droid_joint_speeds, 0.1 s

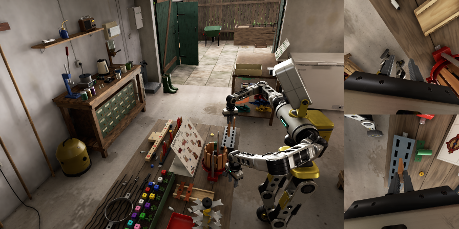R joints 71 88 -79 116 86 -83 -71, 341 -405 978, 0 0 -100, 99 15 1, 11. L joints 102 36 -126 104 -87 60 -88, 421 169 914, -1 0 -100, 46 -89 0, 38. Torso joints 473. Base. Camera 676 1101 1966, 7 -86 -51, -100 -4 -7

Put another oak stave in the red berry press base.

[0.03, -0.60, 0.10, 0.17, -0.12, -0.24, 0.20, 1.00, 0.00, 0.00, 0.00, 0.00, 0.00, 0.00, 0.00, 0.65, 0.000, 0.000, 0.000, 0.00]
